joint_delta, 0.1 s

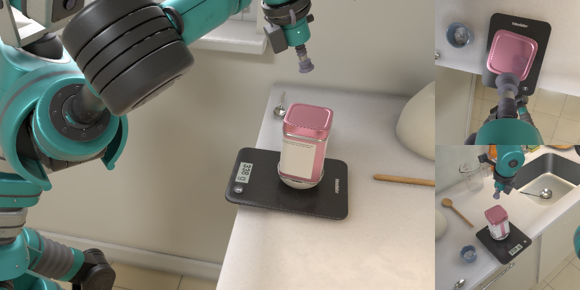R joints 26 132 17 98 -59 77 40, 413 -312 1154, 36 -11 -93, -36 -93 -3, 40. Torso joints 385. Camera -34 -770 1458, 43 69 -59, 85 -53 0

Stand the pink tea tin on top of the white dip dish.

R537499500521475485518500
